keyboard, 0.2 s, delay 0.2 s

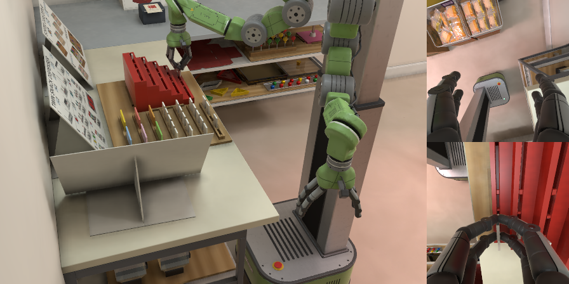R -122 913 1744, 1 100 0, -95 1 -32, 0, tips 19 -5 146, 18 6 146, -18 9 147, -18 -7 147. L 320 901 925, 0 100 0, -100 0 1, 126, tips 18 74 147, 18 -74 147, -18 -74 147, -18 74 147. Base. Camera 1872, 1 60 80, 100 -2 0

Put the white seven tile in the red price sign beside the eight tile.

-
